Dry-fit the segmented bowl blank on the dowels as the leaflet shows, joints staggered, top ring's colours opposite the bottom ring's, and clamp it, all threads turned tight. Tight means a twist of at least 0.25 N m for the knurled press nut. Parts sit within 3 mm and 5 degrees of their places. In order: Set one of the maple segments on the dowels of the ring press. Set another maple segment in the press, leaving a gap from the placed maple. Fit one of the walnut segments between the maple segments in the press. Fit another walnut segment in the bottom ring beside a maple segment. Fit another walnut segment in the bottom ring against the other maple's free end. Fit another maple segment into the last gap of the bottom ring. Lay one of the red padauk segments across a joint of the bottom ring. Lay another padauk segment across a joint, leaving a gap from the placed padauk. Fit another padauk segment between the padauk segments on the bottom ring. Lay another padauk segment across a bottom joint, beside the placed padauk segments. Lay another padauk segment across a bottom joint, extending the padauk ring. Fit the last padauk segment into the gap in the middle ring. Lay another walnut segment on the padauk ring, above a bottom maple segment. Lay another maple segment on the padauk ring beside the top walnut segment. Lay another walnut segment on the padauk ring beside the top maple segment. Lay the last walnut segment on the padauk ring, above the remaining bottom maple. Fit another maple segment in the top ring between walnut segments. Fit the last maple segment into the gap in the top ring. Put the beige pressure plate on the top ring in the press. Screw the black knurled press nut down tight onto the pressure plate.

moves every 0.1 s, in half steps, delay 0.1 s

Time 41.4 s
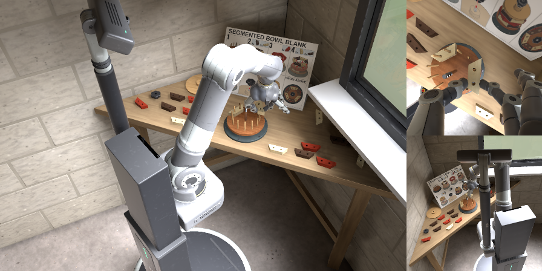C549 R544809560497598522599500512022t500475676i530594676m500520678r470607671e505684476

R501512498504498499500
R500518500e516506497
R500524500
R503530499
R502532501i500501500m500487495
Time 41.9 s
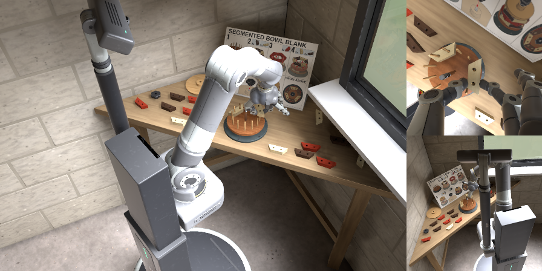C549 R544814560497597525599499514022t500475676i530594676m500520678r470608671e507685476

R500534500
R500532500
R500530500t500506498m500490497
R500522500t500502499m500496499
R500512500t500501500m500499500
